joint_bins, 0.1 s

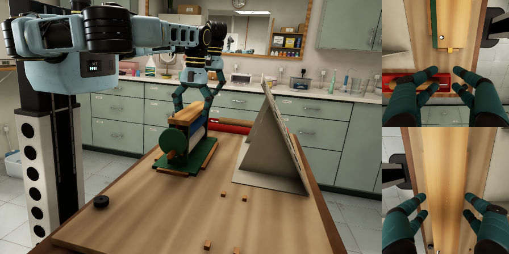R joints 96 16 -89 90 -85 92 -107, 456 -2 164, 0 0 -100, 100 1 0, 70, tips 18 -43 131, 19 43 131, -19 43 131, -19 -43 131. L joints 100 50 -88 104 -82 98 -126, 467 204 200, 0 0 -100, -100 -1 0, 26, tips 18 21 131, 19 -21 131, -19 -21 131, -19 21 131. Torso joints 655. Base. Camera 666 -779 340, -25 93 -28, 96 28 6

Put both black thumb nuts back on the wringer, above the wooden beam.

131 129 131 129 131 132 128 161 128 128 128 128 128 128 128 128 128 128 128 128 127 131 127 131 127 127 140 48 128 126 127 128 133 127 128 132 127 128 123 127 128 128 128 128
